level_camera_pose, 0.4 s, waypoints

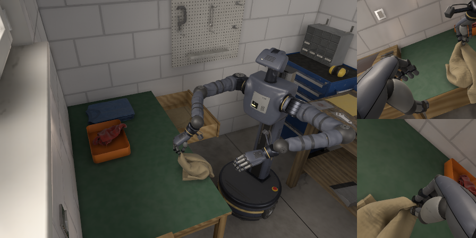R 18 1037 1119, 0 100 0, -96 0 -29, 0, tips 13 38 124, 22 51 126, 1 50 127, -12 47 121, -28 49 109. L 334 964 963, -42 88 22, 86 31 40, 59, tips 15 -10 125, 21 -84 125, 4 -85 125, -13 -85 121, -28 -87 109. Base. Camera 1333, 0 58 82, 100 -1 0
R504759530500600500404500471000t500500500i500500500m500500500r500500500l500500500 L583741491458588522586531540059t500500500i500500500m500500500r500500500l500500500 B500500500

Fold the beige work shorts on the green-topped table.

R502762529500600500405500470000t506532484i497480491m503489493 L583741491458588522586531540060m500499500
